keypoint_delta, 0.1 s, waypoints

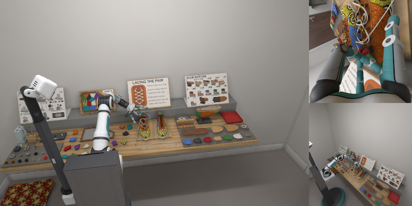R -176 1048 1500, 78 62 -8, -11 26 96, 1, tips 0 -8 133, 95 -31 143, 5 5 131, -7 7 134, -89 -29 145. Base. Camera 1203, -3 53 85, 100 5 0

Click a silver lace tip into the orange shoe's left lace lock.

R500505500499501504500498496t500517481i505499497m493494496r511486485l500500500 B500500500
